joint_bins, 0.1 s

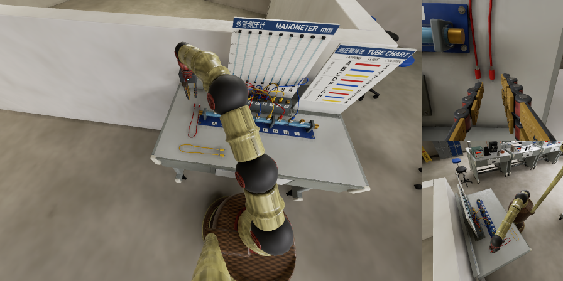R joints -30 47 2 58 -3 68 30, 726 388 121, 10 0 -100, -2 100 0, 30. Torso joints 84. Base. Camera 45 202 758, 49 4 -87, 10 -100 0

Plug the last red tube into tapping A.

128 129 129 129 128 126 127 58 128 128 128 128
